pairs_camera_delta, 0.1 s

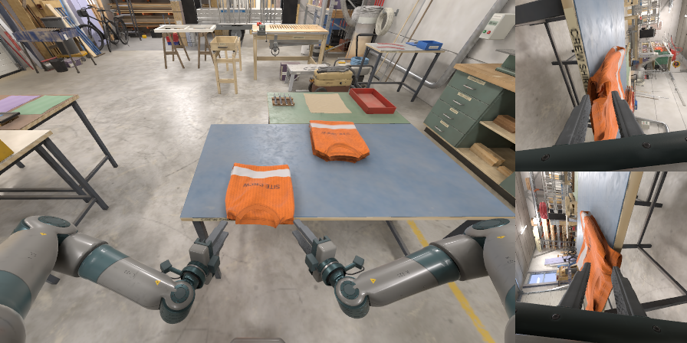R 140 201 692, -34 -40 85, 0 91 42, 38. L -119 205 689, 27 -40 87, 0 -91 -42, 38. Base. Head 0 43. Camera 1469, 0 -73 -68

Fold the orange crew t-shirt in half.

R: position x=+1 y=+4 z=-5 rotation rx=+0.1 ry=+0.0 rz=+0.0 | L: position x=-1 y=+3 z=-5 rotation rx=+0.1 ry=+0.0 rz=-0.1 | base forward=+0 left=+0 turn_left=+0.0 | head pan=+0.0 tilt=+0.1
